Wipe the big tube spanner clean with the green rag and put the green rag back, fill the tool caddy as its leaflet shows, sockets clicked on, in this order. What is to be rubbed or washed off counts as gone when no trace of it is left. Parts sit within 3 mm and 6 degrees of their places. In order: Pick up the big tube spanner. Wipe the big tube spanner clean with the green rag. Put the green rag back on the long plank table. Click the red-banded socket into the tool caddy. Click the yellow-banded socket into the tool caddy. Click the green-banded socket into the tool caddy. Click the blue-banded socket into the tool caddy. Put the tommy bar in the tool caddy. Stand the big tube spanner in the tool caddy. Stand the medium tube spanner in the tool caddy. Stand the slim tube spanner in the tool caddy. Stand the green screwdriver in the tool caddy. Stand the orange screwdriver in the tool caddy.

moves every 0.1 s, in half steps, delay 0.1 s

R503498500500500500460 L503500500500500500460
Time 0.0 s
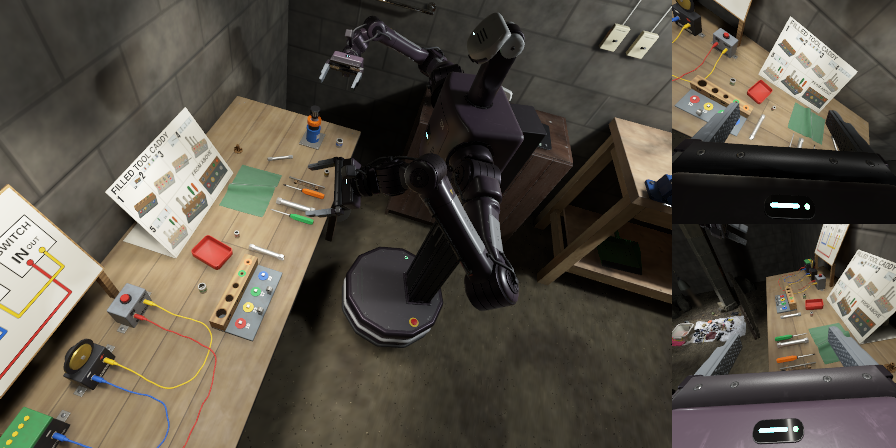C552 R521685544468528410407506535110e619685603 L503670404419554521497461592110e605667344

R501510499500500500460 L503512500500500500460
R500530497500502500460 L504532501500500500460
R492554491501506499500 L503558505
R479576481501510499460 L505584512497502500460
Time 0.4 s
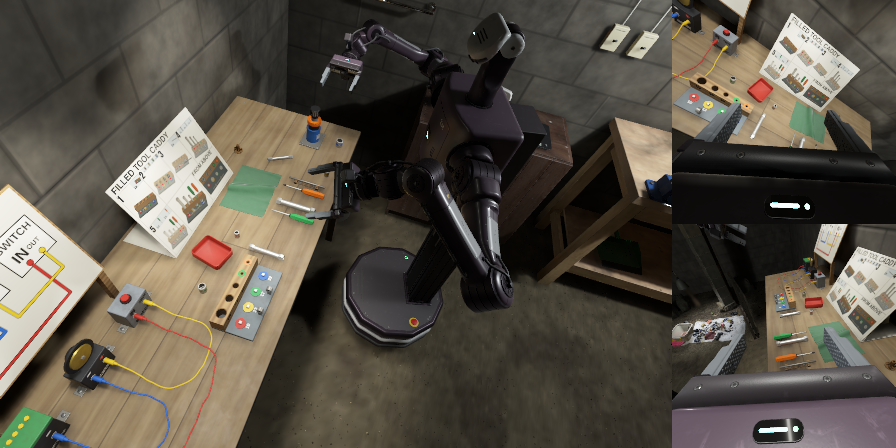C552 R521690544467529410407507537092e619686602 L503675404419554521497461592099e605672345

R466584472504516498466 L504598522494504500460
R457582464505520497500 L506598532494504500460
R449574461504524496500 L508592542492506501472
R443568455505528497500 L509590548492508501500
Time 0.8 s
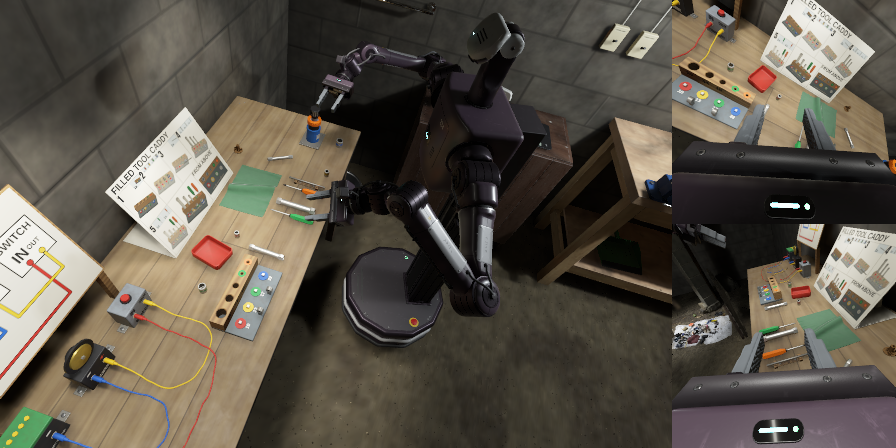C552 R512708537457532416412508548051e620689601 L504697410419555521500464593041e607689349

R439564454507530495500 L508586555492508501500
R436560452507530495500e457538486 L508584560489508501500
R433556452507532495500e453558472 L507578565489508501500
R432554450507534495500e451570459 L509576569489510501500
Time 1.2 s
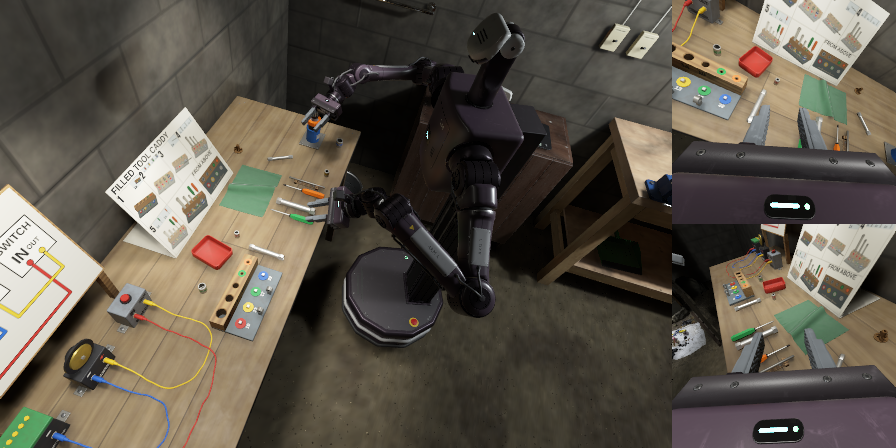C552 R498723526441537428425508566051e613694599 L505716423421557521506472596035e609698353

R433550449507532495500e447574448 L509572572487510502500
R432548448507532495500 L509570575487510502500
R432546448507534495500 L509566577486512501500
R430544446507534493500 L508566579486512501500
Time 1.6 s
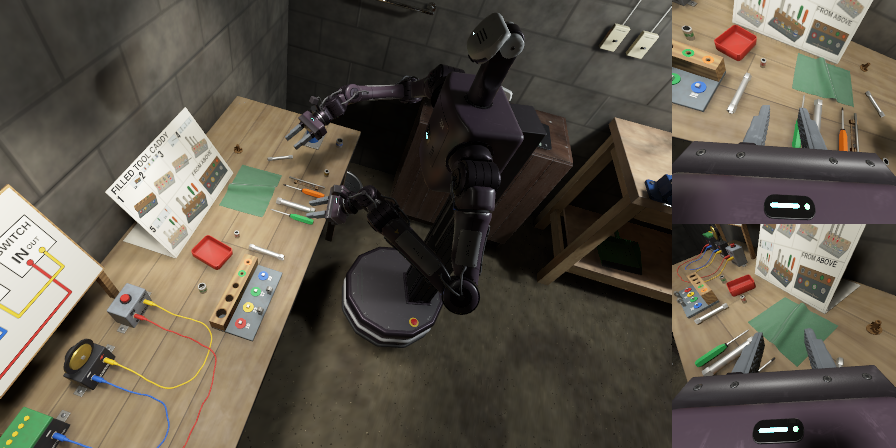C552 R483734515428543446443507582051e602710589 L506732439422559521513482597035e608709360

R430544446507534493500 L506564580486512501500
R430542446507534495500 L508564579486512501500
R433544446507534495500 L508564579487512502500e446530546
R434544447508534494500 L509566577487510502500e447530554
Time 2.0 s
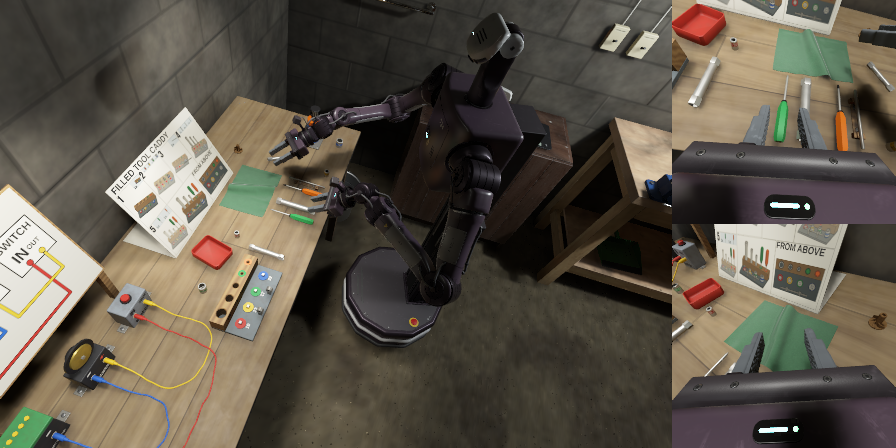C552 R467745503419549468466505594051e589721572 L507747457425562522522493597035e599716368

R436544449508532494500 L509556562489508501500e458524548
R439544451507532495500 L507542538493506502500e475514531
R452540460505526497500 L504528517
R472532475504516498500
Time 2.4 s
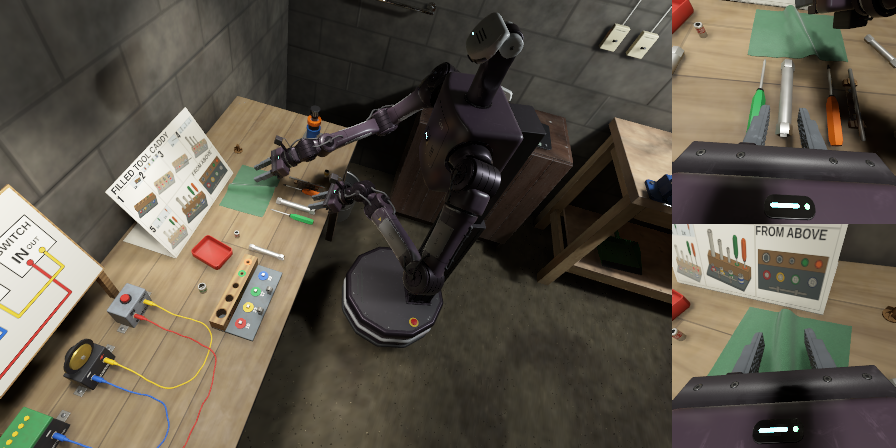C552 R453755492416554490489501599051e575724552 L508759468425563521527500596035e590721377

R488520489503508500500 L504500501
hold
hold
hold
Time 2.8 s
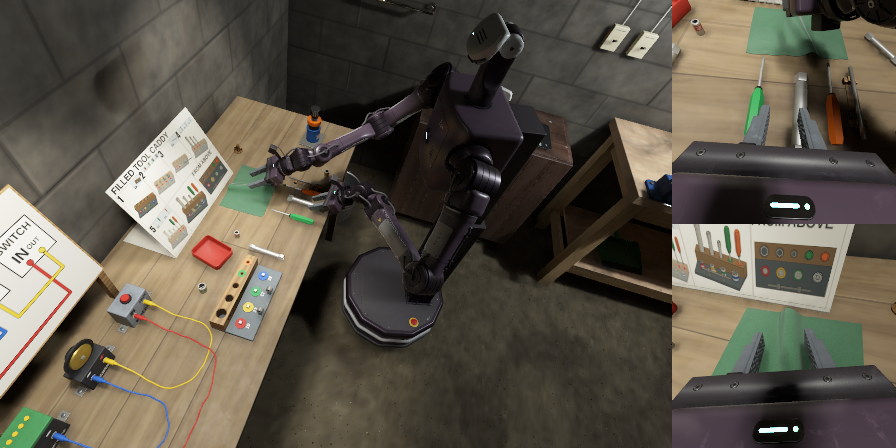C552 R450759490416555495494500600051e570723545 L508759469425563522527499596035e590721377

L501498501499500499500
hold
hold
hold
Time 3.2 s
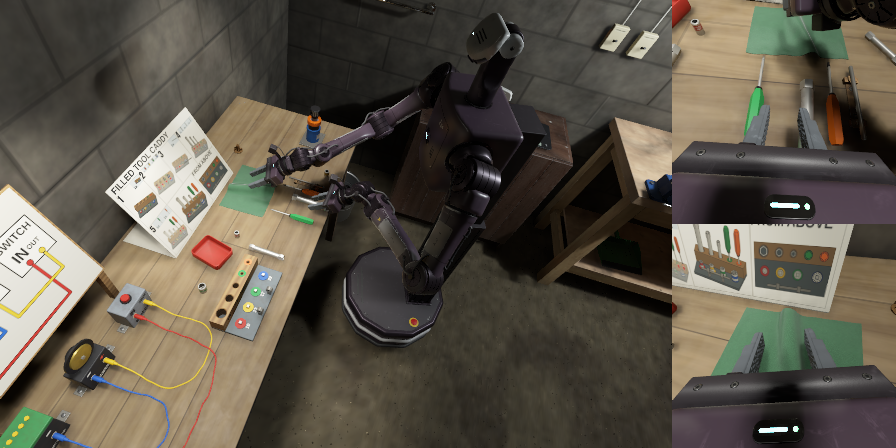C552 R450759490416555495494500600051e570723545 L508759469426563521527500596035e589721378

hold
L509480502500500503505
L520466507502502504500
L547480520502504510500
L568504528504504514500e488506513
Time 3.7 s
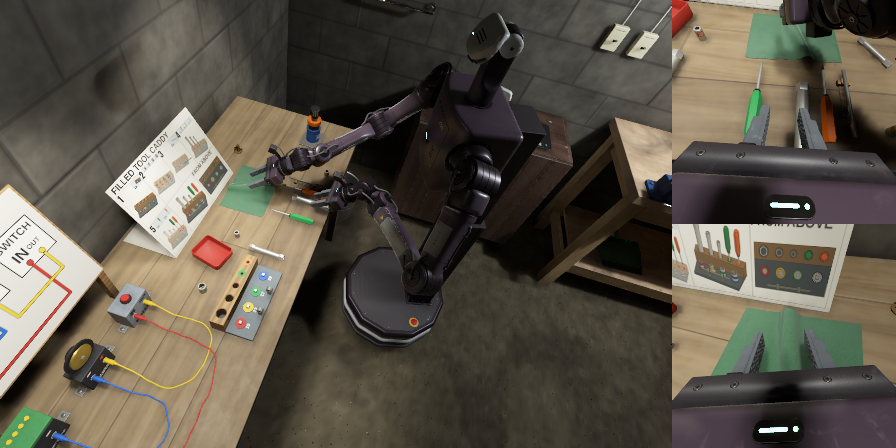C552 R450759490416555495494500600051e570723545 L511755470424561523528500596035e589720377

L562518523504502514500
L543520514502502510500
L522512509
hold
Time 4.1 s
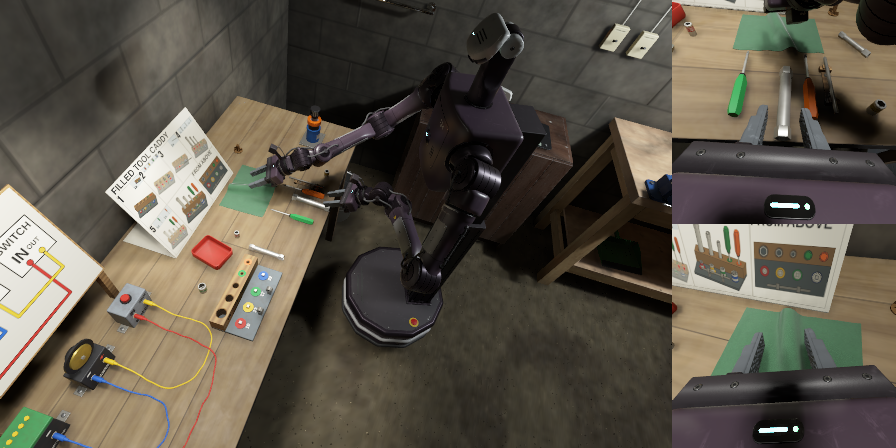C552 R450759490416555495494500600051e570723545 L522759474420554526531500595040e588722380

hold
hold
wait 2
L504498501
L506498502
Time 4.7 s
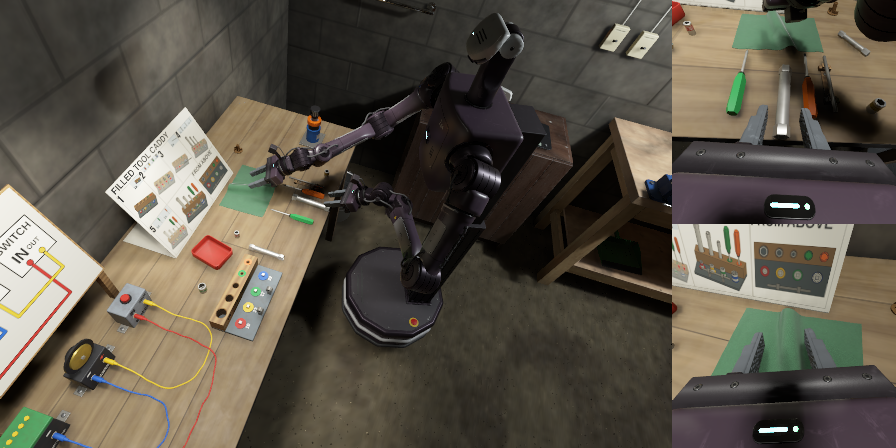C552 R450759490416555495494500600051e570723545 L522759474420554526531500595040e588723380

hold
hold
hold
R501514501 L500516500
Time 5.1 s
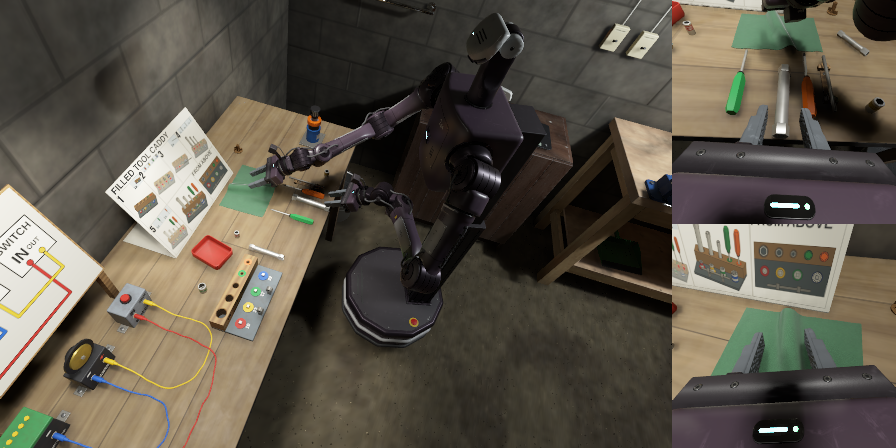C552 R450759490416555495494500600051e570723545 L523759475420554526531500595040e589723380

R501530501 L499534499
R501538501497500500500 L500542500
R501538501 L501540499
R503534500 L503536500
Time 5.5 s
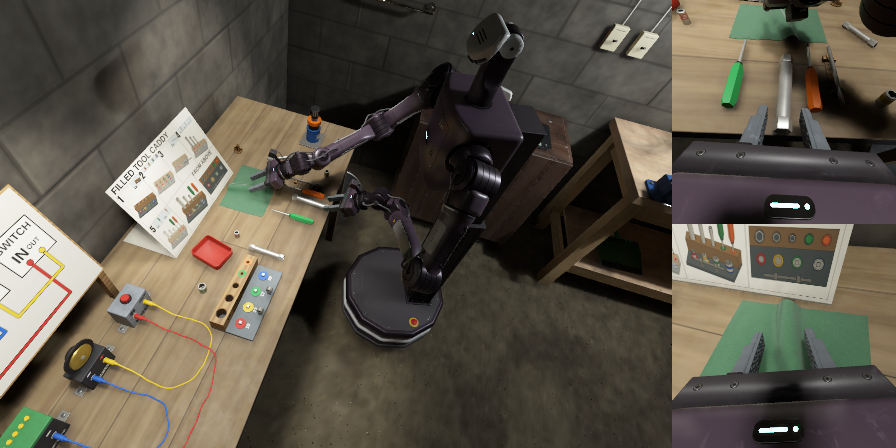C552 R450766490416555495494501600051e570723544 L522766474420554526531500595040e589723381

R503524500 L501528501
R503512503 L503514503
hold
R503498500
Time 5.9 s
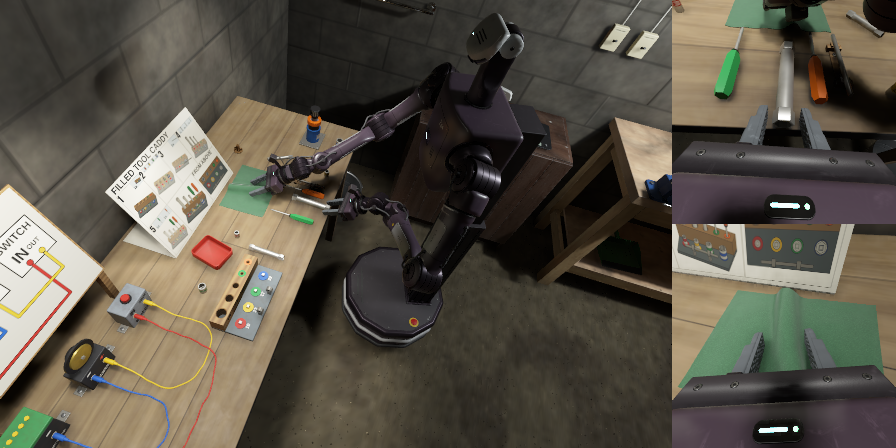C552 R450771491416555495494501600051e570724543 L522771475420554526531500595040e590724381

R503498500500500500460 L503498500500500500460
R503498500500500500460
R501498501500500500460
hold
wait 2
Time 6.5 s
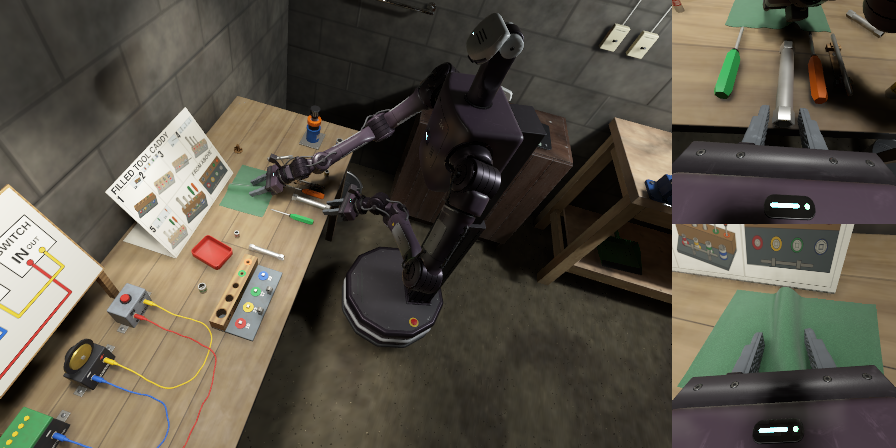C552 R450771490416555495494501600051e570724543 L523771474420554526531500595029e590724381

hold
R503498500501500501464
hold
R501498501500500500500
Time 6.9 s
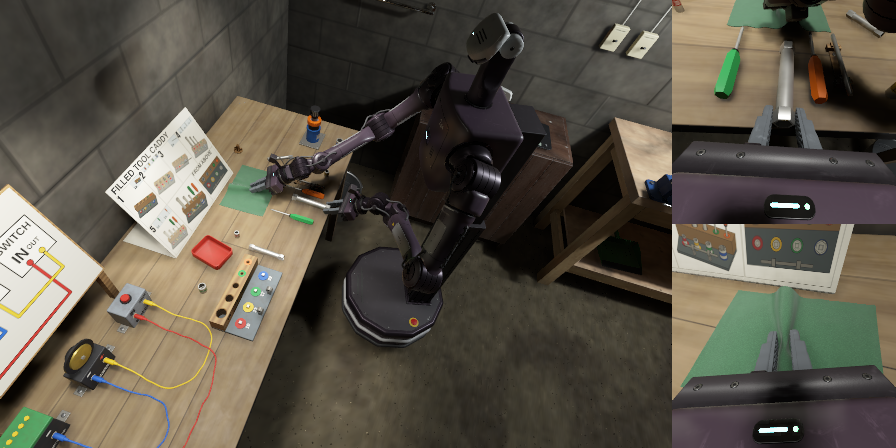C552 R450771490416554495494500600011e570724542 L522771474420554526531500595027e590724381

hold
hold
hold
hold
R505486507 L501488499498502493500
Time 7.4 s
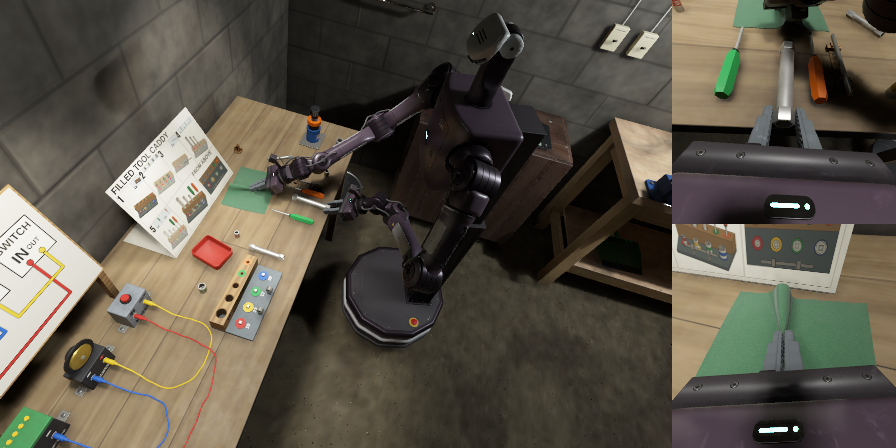C552 R450771491416554495494500600002e570723543 L522771474420554526531500595027e590724381

R508474515 L500478497495504485500
R514464520499498499500e514504520 L498472496496506480500
R517460520 L497468495499508480500
R518456522497498500500 L495470490504508480500
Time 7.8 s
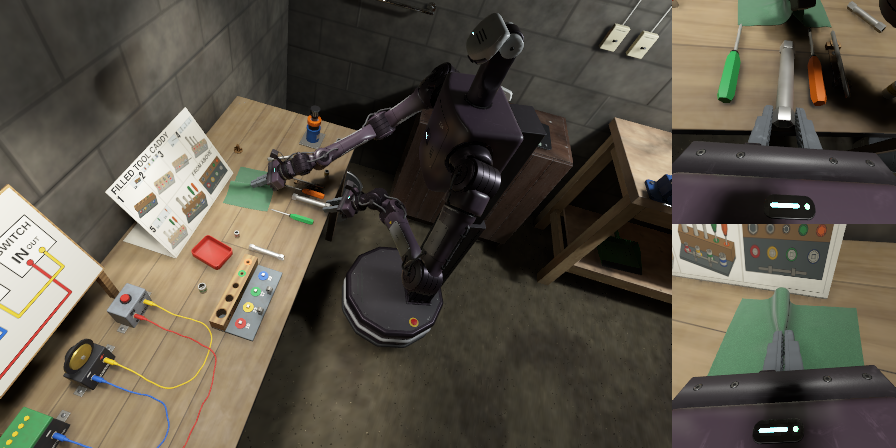C552 R452766493417555494494501600002e572724546 L522768474427563526533499594027e589721378

R520456523497498500500 L496476489509508481500
R522458520496496499500 L496478486513508479500
R525456517496494499500 L495480485516508479500
R529458515494494498500 L493484483516508479500
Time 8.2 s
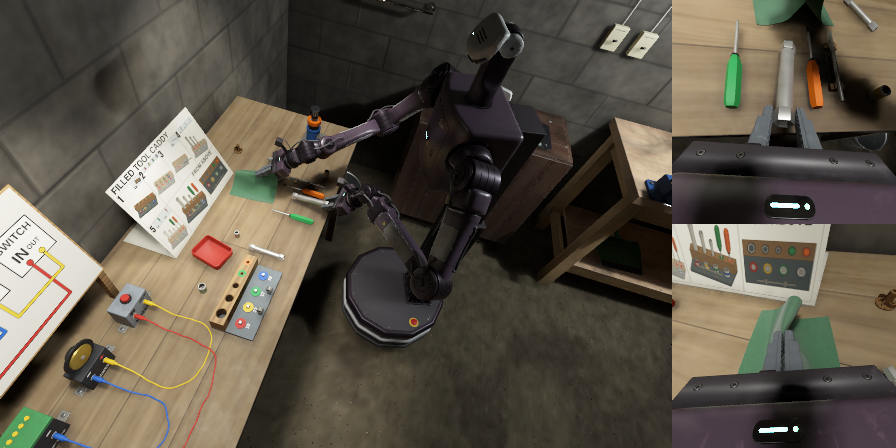C552 R456757498417555491492503600002e577724553 L521762471439572534538488592027e595719372

R536456513491492498500 L492484485518508476500
R543452512491490498500 L490482484520508472500
R549450508490490496500e536512513 L489482482521508470500
R554454502488488495500e539514505 L487484481521508470500
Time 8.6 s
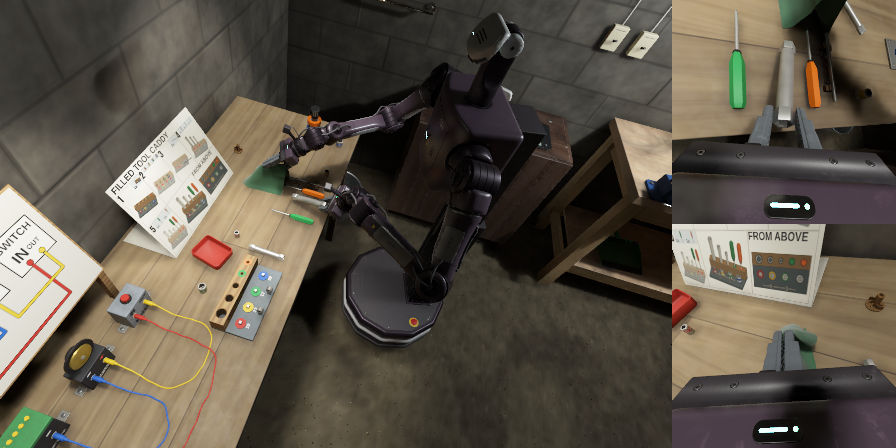C552 R463747501419556483486509599002e583725560 L518759467455576547539469587027e595720373

R558458495487486497500e537514501 L486486482521506470500
R560462489486484495500 L488486484522504469500
R564470482484482494500 L486488485524504470500
R565474478484482494500 L486490485522504472500
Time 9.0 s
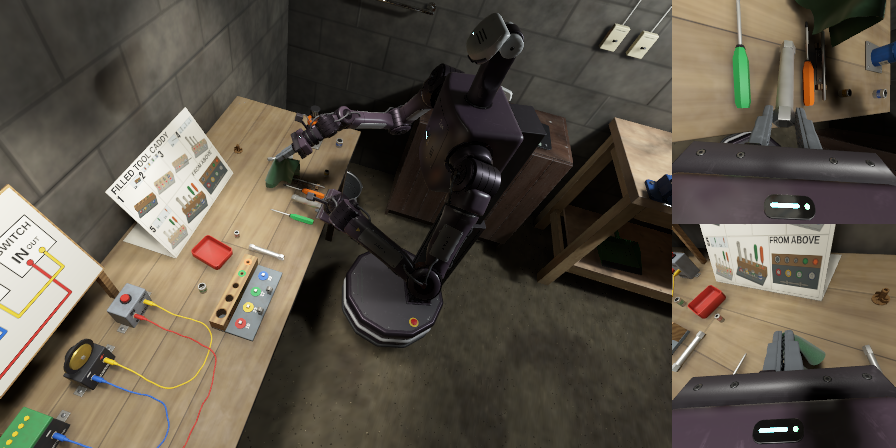C552 R475738500423556470476518595002e592728561 L516756463476575561533447578027e588718374

R564480473483482493500 L486492485521502470500e464478498
R563486468483482493500 L488492487521500470500e460468488
R560496459483482495500 L488494487521498470500e462466488
R555504453483484495500 L489496488521496470500e467470492
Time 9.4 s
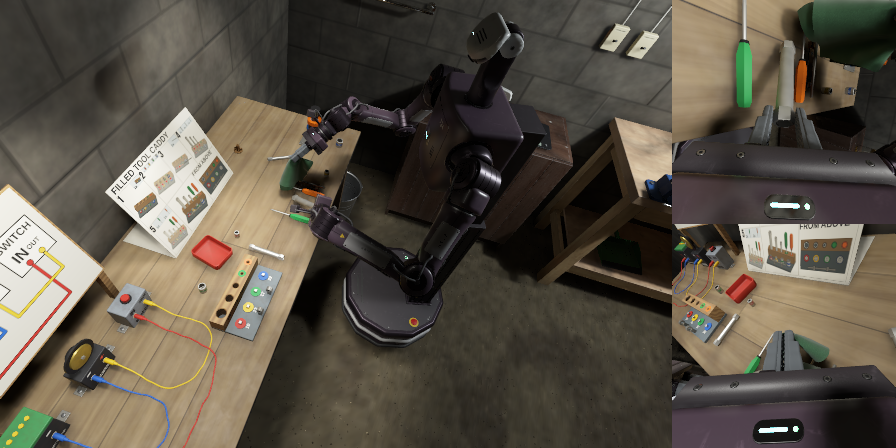C552 R489733495431555454465531589002e598730561 L512755460494567574520428567027e581713373

R551512449484484494500 L489498488521496473500e470474498
R546520448486486495500 L491500489521494473500e473482503
R534528447490488496500 L492498491521492470500e476486506
R521536446491490498500 L495498493519490469500e478490507
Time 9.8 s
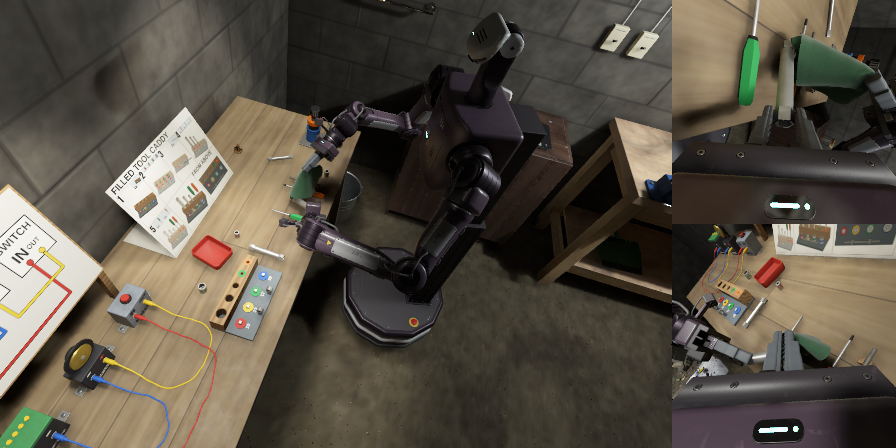C552 R500736484439551440457542580002e605731559 L510755457505554584500416554027e575708372

R511540454494494498500 L496498496518490471500e481492507
R503536463496496499500 L496500496518488471500
R498532472 L497500497517488472500
R494530476e497508476 L501500499517486472500
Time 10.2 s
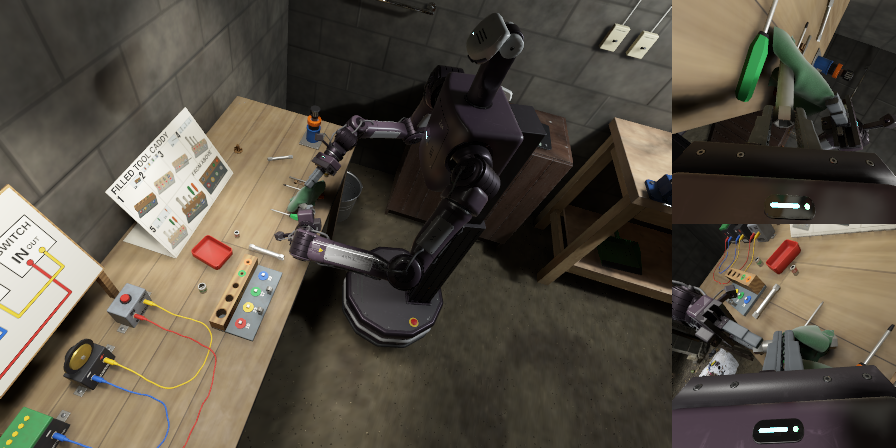C552 R503745473443550434454547575002e607733555 L508755456509540591476412541027e572706373

R490532484 L501500501514488478500
R488534487 L501500501510492485500
R487530491 L501500501504494493500
R491526495 L503500503501498499500
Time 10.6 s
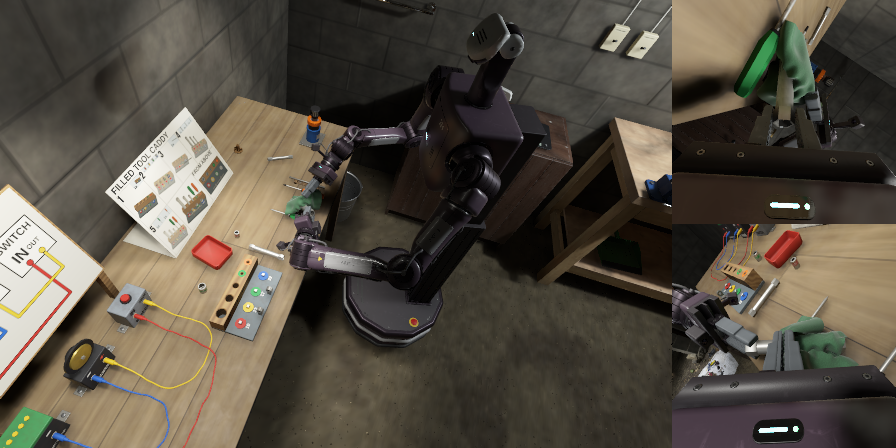C552 R500752469443549434454547575002e606735551 L507755455507528596458414529027e572709375

R496522499 L503498500500500500500
R497518500
R501512501 L503498503
L503498503
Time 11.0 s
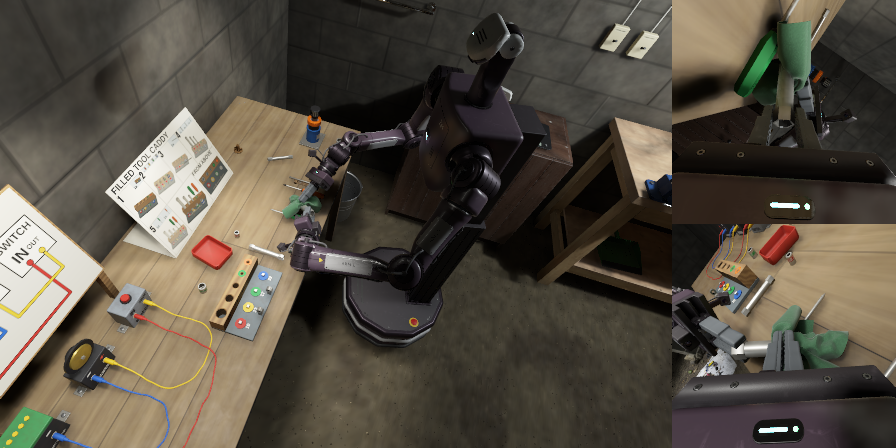C552 R498757468443549434454547575002e605735550 L507755455506527596457414527027e573710375

R506506500
hold
R504506501
R494518519
R482534545
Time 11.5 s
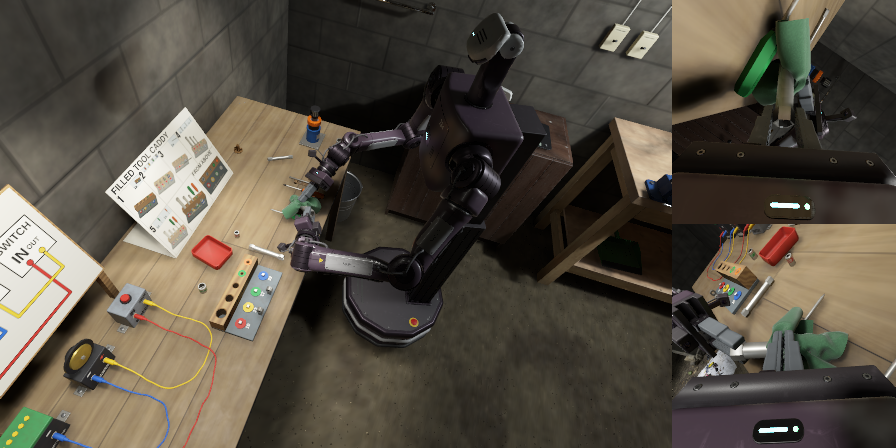C552 R498757468443549434454547575002e605735550 L508755455506527596457414527027e573710375

R493520523e493498502
R520492475e505504483
R539470441e511508475
R543466434e510508474
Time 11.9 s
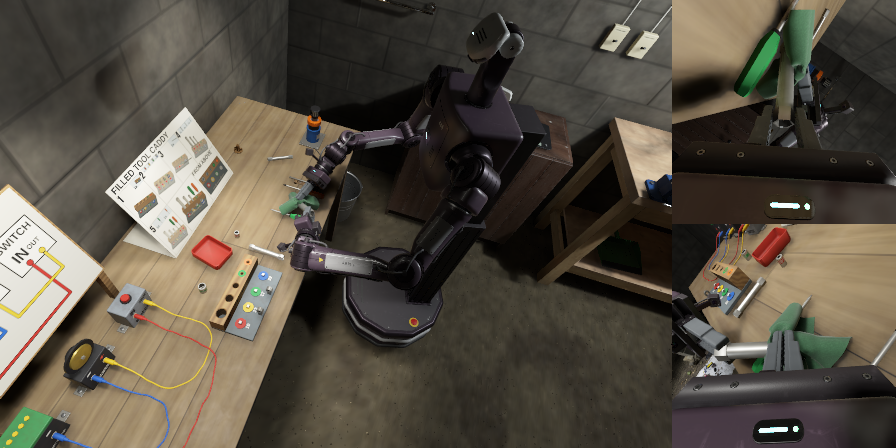C552 R496759471443549434454547575002e605734550 L507755455506528596457414528027e573709375

R521488470
R492520525
R472540558
R469544566
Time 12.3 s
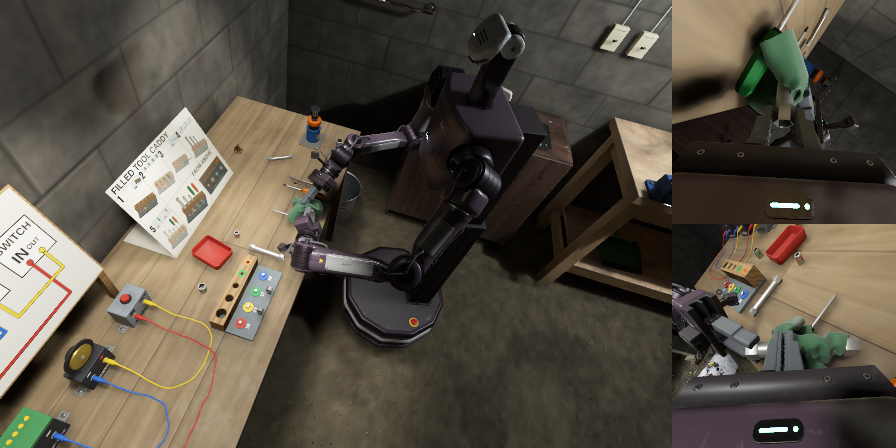C552 R500756465443549434454547575002e606735549 L508755455506527596457414527027e573710375

R489522528
R520490475e506506484
R539470441e512510471
R543466434e511508472
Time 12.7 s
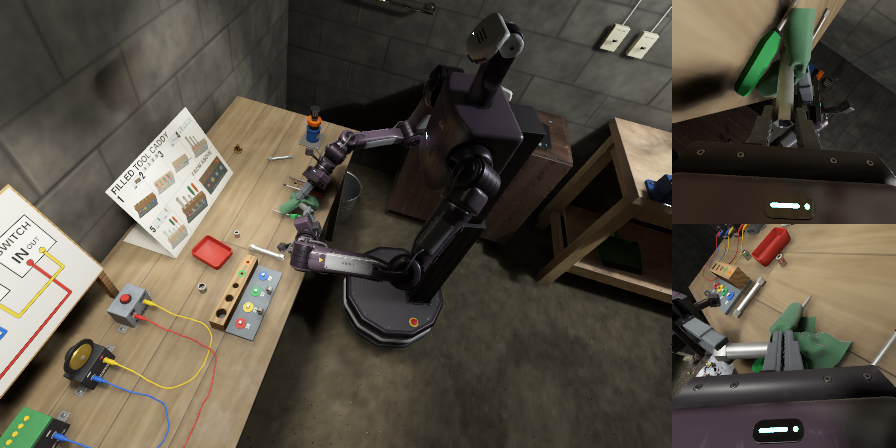C552 R497759471443549434454547575002e605735551 L508755455507528596457414528027e573709375

R520488472
R492520525
R472540558
R469546566
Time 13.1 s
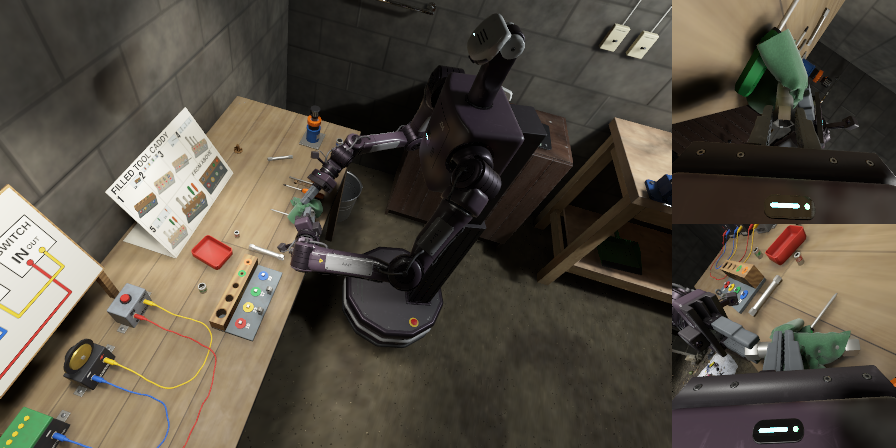C552 R500756465443549434454547575002e606735549 L508755455506527596457414527027e573710375

R489522528
R520490475e506504484
R539470441e514510469
R543466434
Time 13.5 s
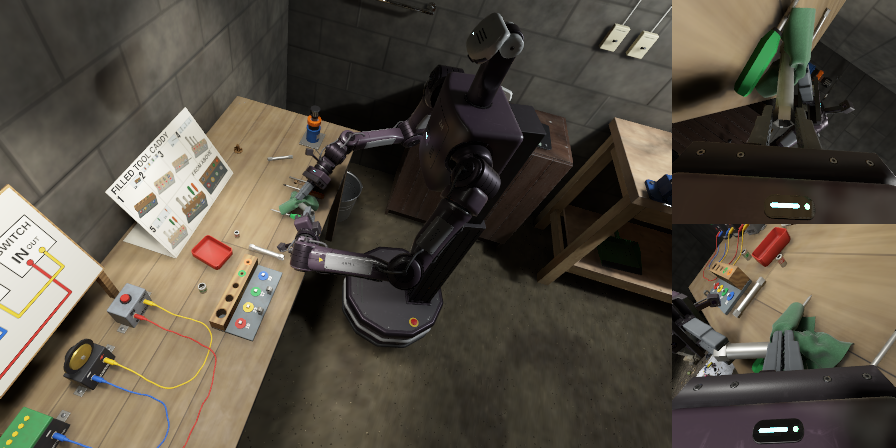C552 R496759471443549434454547575002e605734551 L508755455507528596457414528027e573709375

R522488472
R492520525
R471540560499498499500
R469546566
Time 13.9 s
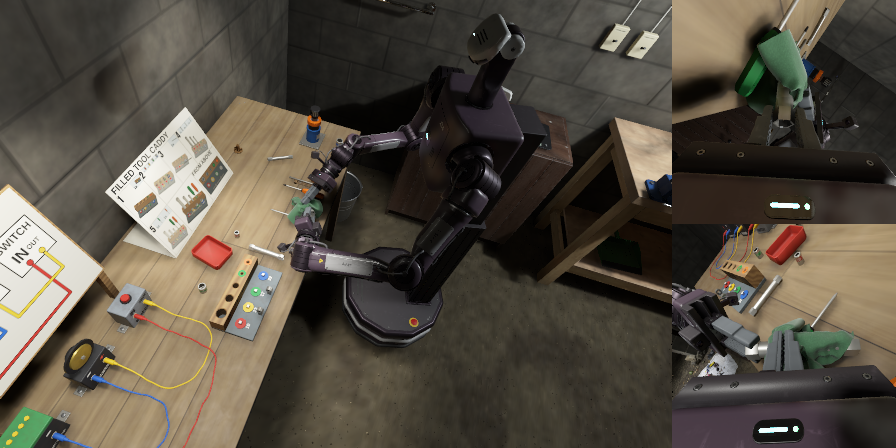C552 R500756465442549434454547575002e606735549 L508755455506527596457414527027e573710375

R489522528
R520490475e505504483
R539470441e514508469
R543466434e511508470
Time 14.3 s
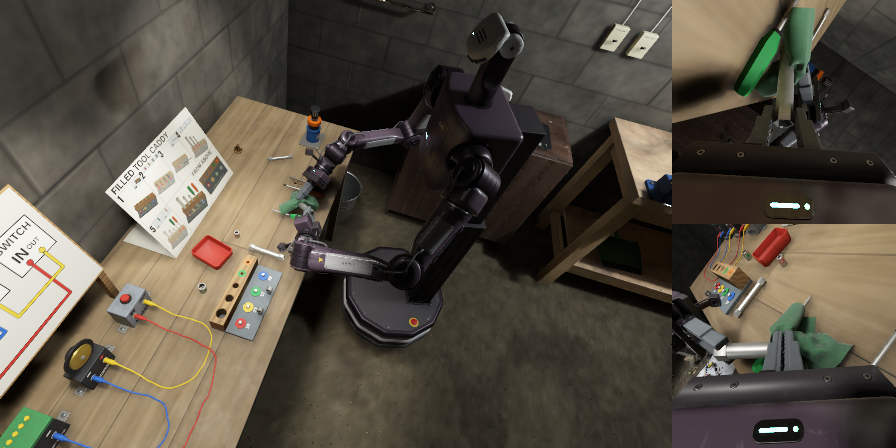C552 R496759471443548434453547575002e605734551 L508755455507528596456414528027e573709375

R521488470
R492520525
R471542560
R469546566
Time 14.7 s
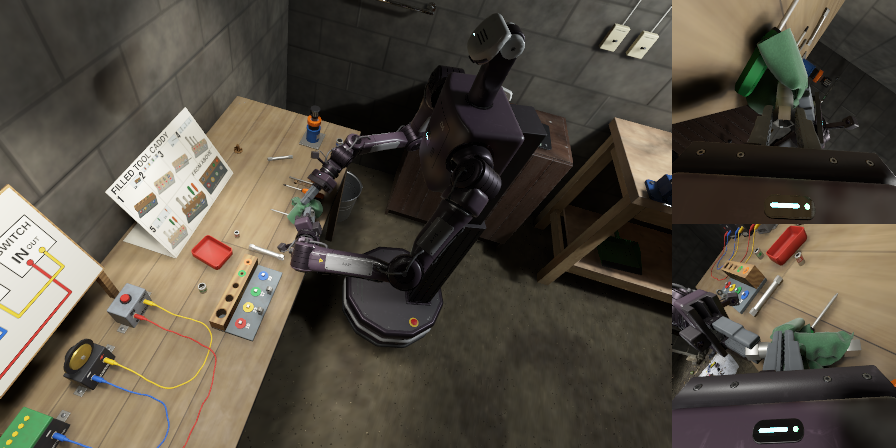C552 R500756465443548434453547575002e606735548 L508755455506527596457414527027e573710375

R492522527
R521490473
R539470441e511510472
R543466434e512510468
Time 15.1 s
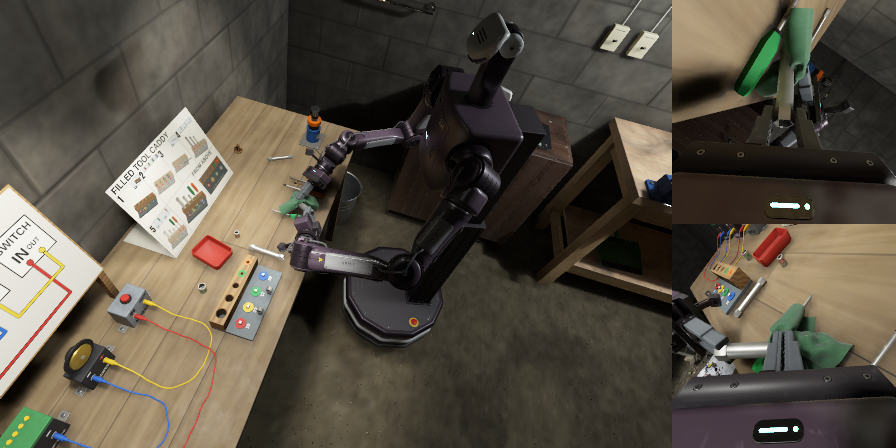C552 R497759471443548434453547575002e605734551 L508755455507528596456414528027e573709375

R521488470e503504484
R492520525e491496508
R471542560e483492519
R469546566
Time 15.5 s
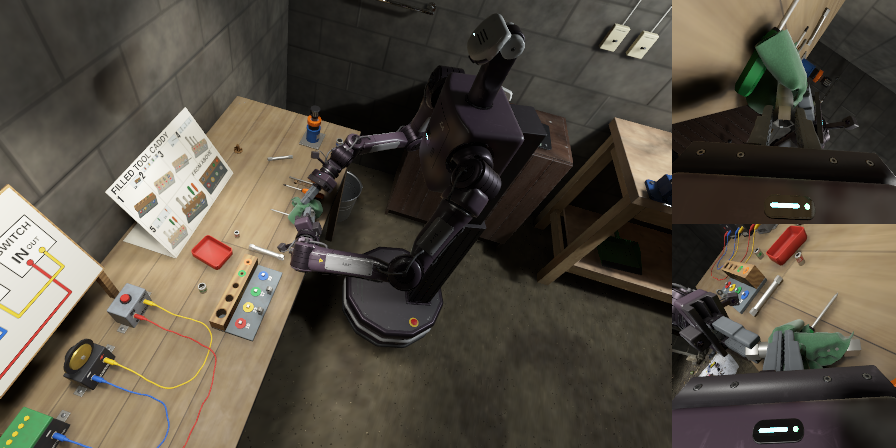C552 R500756465443548434453547575002e606735548 L508755455506527596457414527027e573710375

R490522529
R520490475
R539470441 L503500503496502504500
R544466432 L503500503494506510500
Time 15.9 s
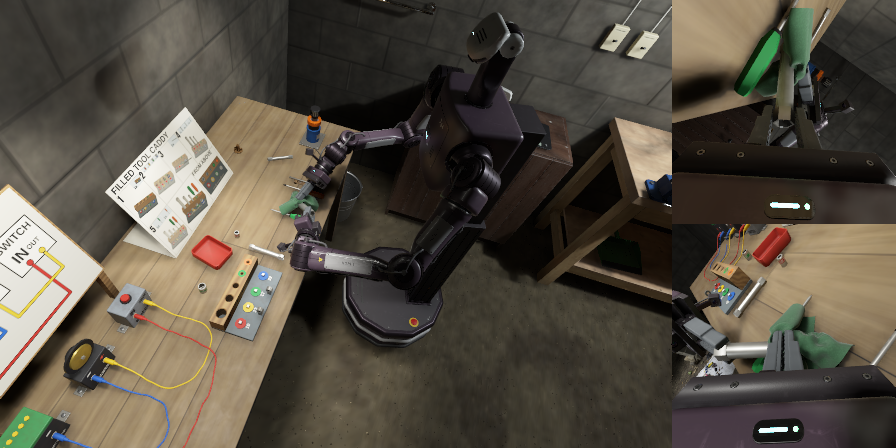C552 R497759471443548434453547575002e605734550 L508755455507528596456414528027e573709375

R534478453 L503500503495504509500
R517492481 L502498504
hold
hold
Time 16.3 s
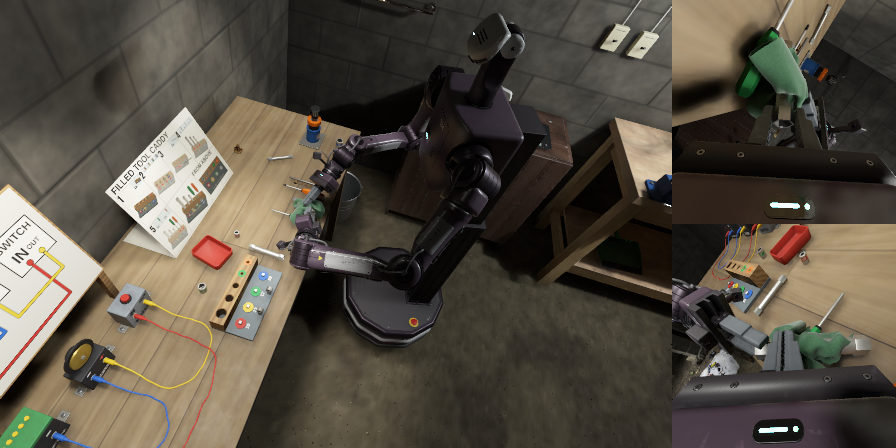C552 R502753461443548434454547575002e607735548 L508755455508530595462413531027e572708375

L500498503499500501500
R502510507e500502494 L502498504496502504500
R489524533 L502498504490508515500
R477540557 L504498504486514525500
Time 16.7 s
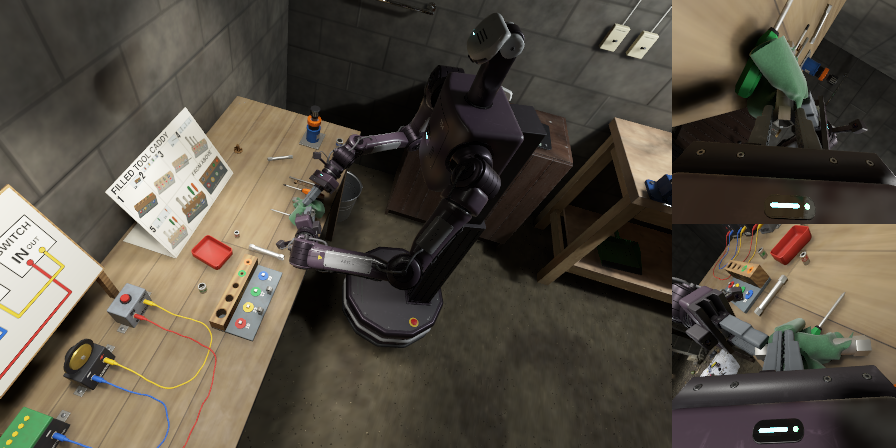C552 R502753462443548434453547575002e607735547 L508755455508532594464413532027e572708374

R472548568 L504498504483518528500
R481538552 L504500504483518528500
R509508502 L506500505485518529500
R534482458e513508479 L506500505485516529500
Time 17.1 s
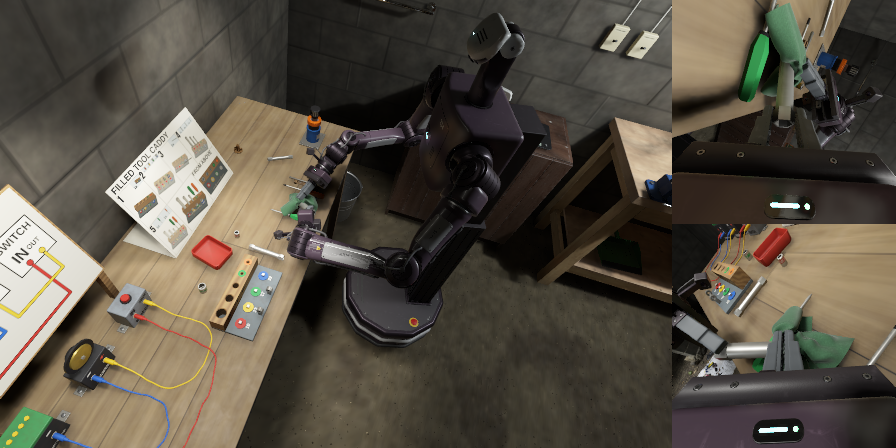C552 R496760474443548433453548574002e605734552 L508755456512545589486412546027e569704373

R546468436e517510469 L506500505485516529500
R537474450 L504500504485518529500
R508504499 L504500504483518528500
R483532546 L504498504485518529500
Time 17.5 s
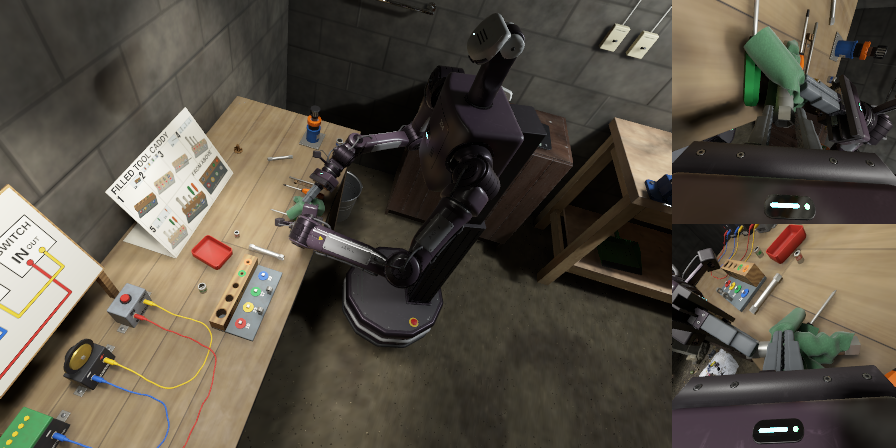C552 R503754464443549434454547575002e608735548 L509756456512558581512419557027e568702371

R473544567 L506498505485518529500
R481536552 L506498505485518529500
R509506502e501502496 L506498505485518529500
R533480457e513508477 L506498502483518528500
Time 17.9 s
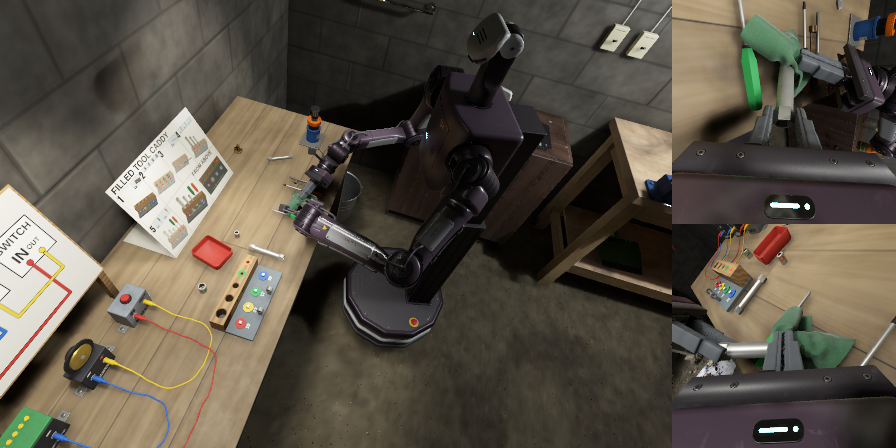C552 R498760475443548433453548574002e606734553 L510756456508570571537432563027e568699369

R543468436 L506500502486518528500
R537476452 L506500502486518528500
R508504499 L504498504483518528500
R483532544 L503498505483518528500
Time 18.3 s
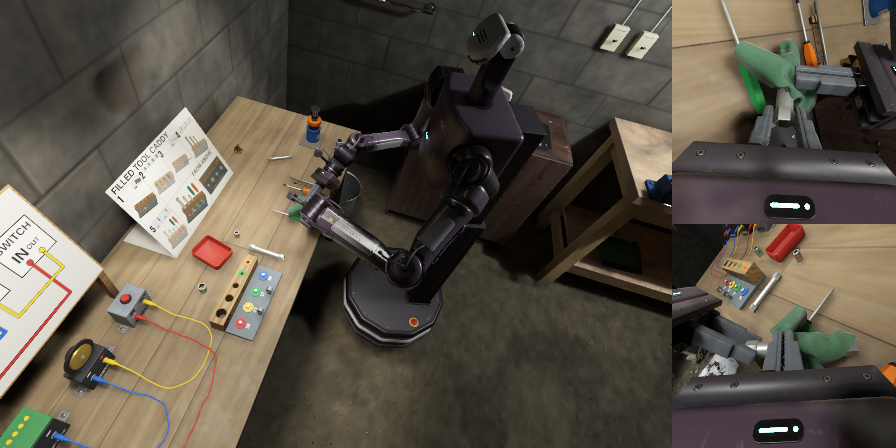C552 R504755465443549434454547575002e610735549 L511756457500579561558450564027e568697368

R473544564 L505498507483518528500
R482536551 L503498505485518529500
R509506502e502502494 L504498504486518528500
R533480460 L504498504486518528500
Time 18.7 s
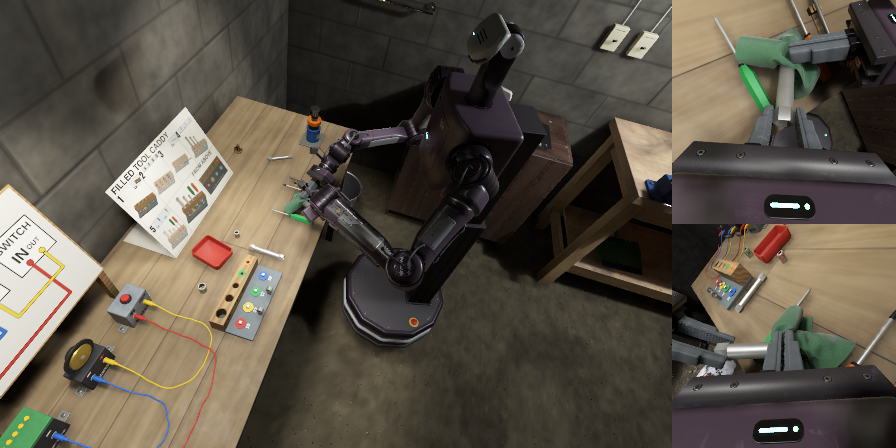C552 R499760475443548433453548574002e608734554 L511756457490586551575473560027e568695367

R544468438 L506498502487518526500
R535476451 L504498504490514520500
R507504498 L504498504495508512500
R480530541
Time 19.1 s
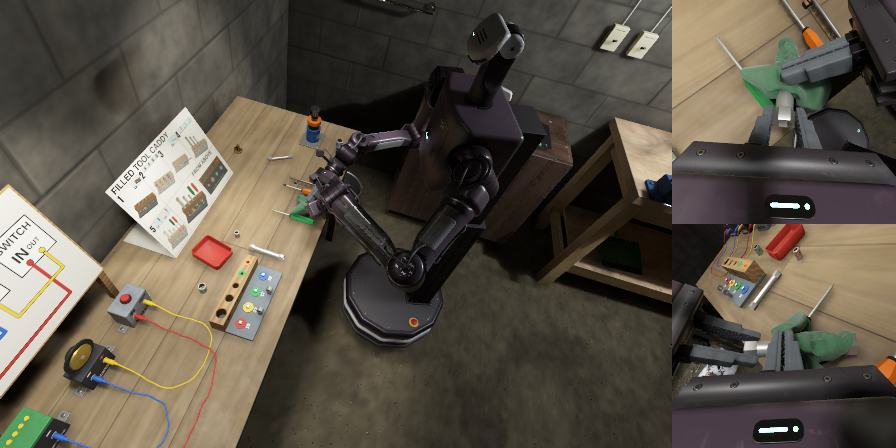C552 R505755466443549434454547575002e611735550 L512756457479588543585495552027e568694366

R467542562e483494517
R478534550 L502496504
R506504500
R530478457
